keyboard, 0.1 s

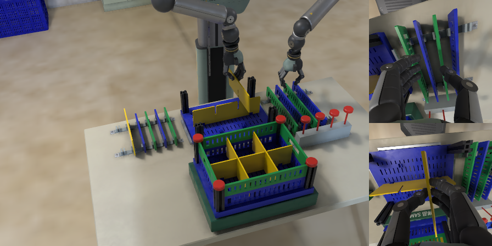R 177 1073 1579, 11 99 3, 96 -12 25, 0, tips 0 -11 145, 23 5 146, 0 6 145, -23 7 146. L 462 1174 1651, -1 100 1, 100 1 -4, 39, tips 0 29 145, 23 -27 146, 0 -27 147, -23 -27 146. Base. Camera 1314, -4 65 76, 100 6 0

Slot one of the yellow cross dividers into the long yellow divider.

L> d19 f9 w8 q4
